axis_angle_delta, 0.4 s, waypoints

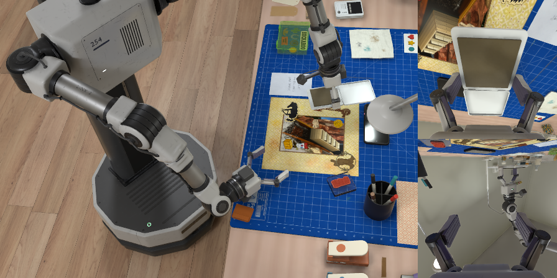R 622 151 154, 9 100 0, -100 9 0, 96. L 544 495 87, 9 11 -99, -80 60 0, 89. Camera 1236 -440 1448, -51 31 -80, 65 75 -12

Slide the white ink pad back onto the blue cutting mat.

right position: 0.0 0.0 0.0
left position: -2.8 8.9 -4.3; rotation: -0.03 0.04 -1.00 9.4; gripper: 7.8
